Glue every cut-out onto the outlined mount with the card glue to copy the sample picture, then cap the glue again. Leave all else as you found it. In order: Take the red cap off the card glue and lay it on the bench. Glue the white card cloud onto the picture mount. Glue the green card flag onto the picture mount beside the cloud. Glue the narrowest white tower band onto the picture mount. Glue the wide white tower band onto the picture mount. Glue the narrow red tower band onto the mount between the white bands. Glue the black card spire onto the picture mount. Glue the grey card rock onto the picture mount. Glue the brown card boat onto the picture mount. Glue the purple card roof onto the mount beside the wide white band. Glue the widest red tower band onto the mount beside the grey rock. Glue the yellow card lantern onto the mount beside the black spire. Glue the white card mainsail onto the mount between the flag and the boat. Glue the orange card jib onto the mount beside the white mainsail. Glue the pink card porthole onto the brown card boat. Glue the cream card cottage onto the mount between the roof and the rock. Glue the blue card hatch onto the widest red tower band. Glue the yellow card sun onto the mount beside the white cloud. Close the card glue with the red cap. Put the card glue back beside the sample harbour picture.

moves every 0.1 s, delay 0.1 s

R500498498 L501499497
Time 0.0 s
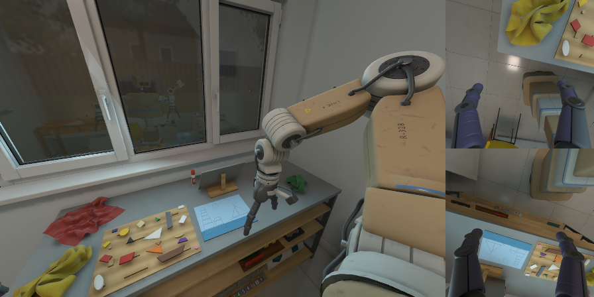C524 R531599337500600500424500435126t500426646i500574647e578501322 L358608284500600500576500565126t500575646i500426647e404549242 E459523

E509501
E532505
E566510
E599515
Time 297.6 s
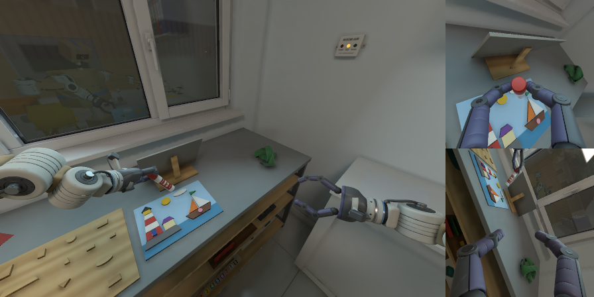C532 R561590331418519554512413548054t500465646i500535646e633562237 L431593354519558579587452514019t500517645i500481646e367540279 E514531

L451499506496500514500
L450499506495500514500
L450499507495500514500
L451498509495500514500
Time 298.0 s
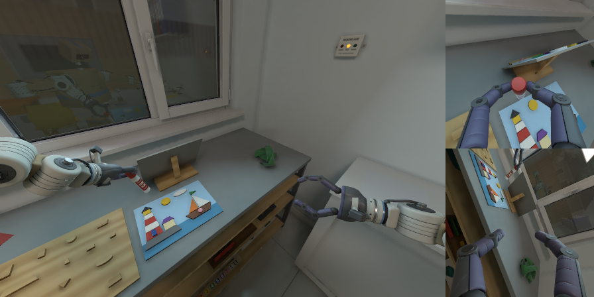C532 R561590331418519554512413548054t500465646i500535646e633562237 L410593357507565575594471516019t500517645i500481646e363544270 E514531

L456499516494500515500
L461499526493501516500
L472500537494501513500
L484500544497500508500e520478537
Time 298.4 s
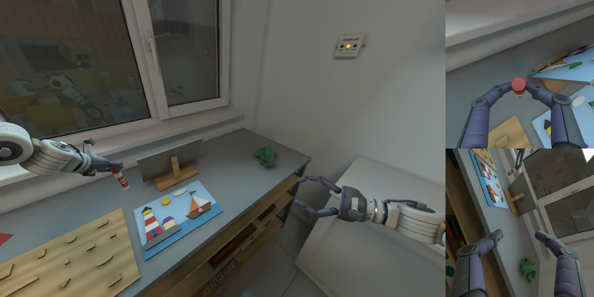C532 R561590331418519554512413548054t500465646i500535646e633562237 L391594366494572569598493516019t500517645i500481646e364543272 E514531

L492500549e523480539
L496498550501499502500
L499507546
L500516541
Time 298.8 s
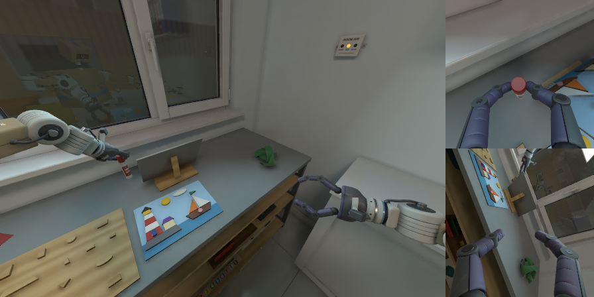C532 R561590331418519554512413548054t500465646i500535646e633562237 L387595386490574567599499516019t500517645i500481646e372535287 E514531

L500522529
L501522515
L501515505
hold
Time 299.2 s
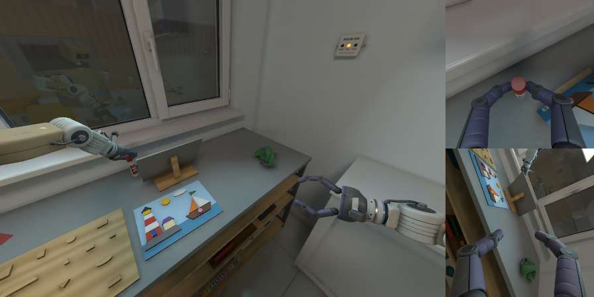C532 R561590331418519554512413548054t500465646i500535646e633562237 L387604397489574567599499517019t500517645i500481646e381537297 E514531

hold
hold
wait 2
L501498499
L502498500
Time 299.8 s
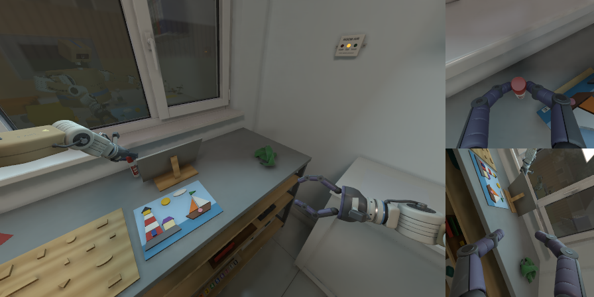C532 R561590331418519554512413548054t500465646i500535646e633562237 L387605397489573568599499517019t500517645i500481646e381538297 E514531

hold
hold
L501497498
hold
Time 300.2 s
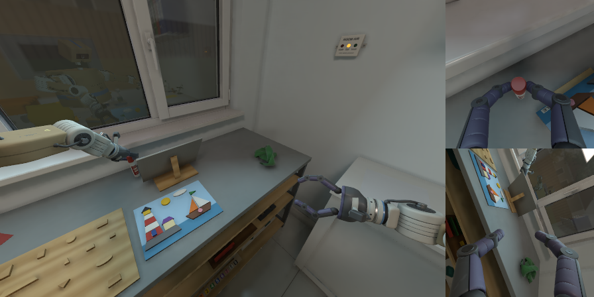C532 R561590331418519554512413548054t500465646i500535646e633562237 L387605397489573568599499517019t500517645i500481646e381538298 E514531

hold
hold
L500500499
L501501499500500501500
L501502499
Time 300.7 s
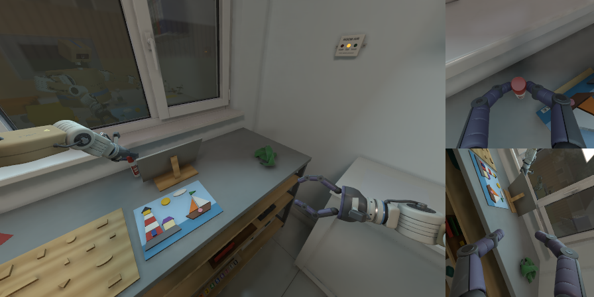C532 R561590331418519554512413548054t500465646i500535646e633562237 L387605397489573567599499517019t500517645i500481646e381538298 E514531

L502503499500501502500
L501502499
L501501499t500483493i500523491
Lt500494498i500508498
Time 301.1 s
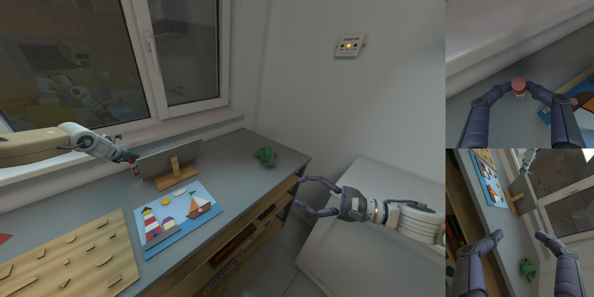C532 R561590331418519554512413548054t500465646i500535646e633562237 L387607397488573567599501516019t500517645i500481646e382539298 E514531

Lt500501500i500499500
L501498499t500503500i500497500
Lt500505500i500496500
Lt500508500i500495499
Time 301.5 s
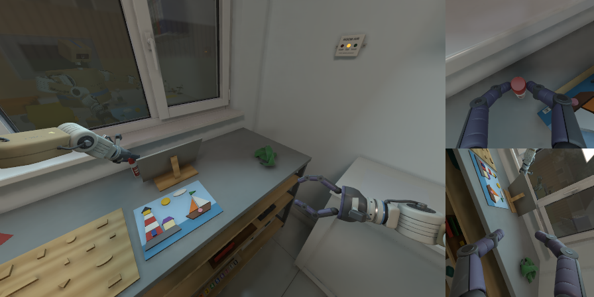C532 R561590331418519554512413548054t500465646i500535646e633562237 L388607398488573568599501516025t500519646i500478647e382539298 E514531

Lt500506500i500497499
hold
hold
hold
L501493494t500507500i500493500
